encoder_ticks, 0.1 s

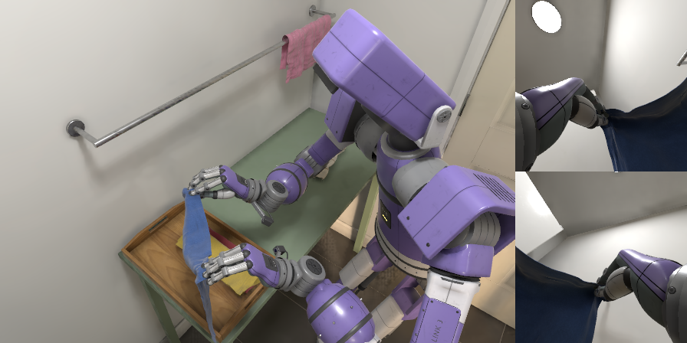R joints 28 31 -35 126 -81 -45 91, 511 -128 353, 100 -1 -9, 9 0 100, 0, tips 14 41 125, 21 50 126, 4 49 126, -13 47 122. L joints 45 39 -58 125 -76 -64 93, 507 99 355, 100 -1 -8, -8 -1 -100, 0, tips 15 -41 125, 22 -51 126, 3 -49 127, -12 -47 121. Torso joints 483. Base. Camera 496 501 972, -17 -72 -68, -97 24 -2
2370,2400,1653,3480,1125,1541,3080,0,14,41,125,21,50,126,4,49,126,-13,47,122,2565,2490,1393,3474,1179,1317,3101,0,15,-41,125,22,-51,126,3,-49,127,-12,-47,121,483,0,0,2048

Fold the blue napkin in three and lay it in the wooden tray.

2379,2441,1683,3499,1256,1566,3025,0,17,57,119,20,40,122,4,44,124,-13,47,122,2559,2442,1393,3508,1242,1282,2991,0,16,-58,119,20,-41,122,4,-42,123,-12,-48,121,483,0,0,2048
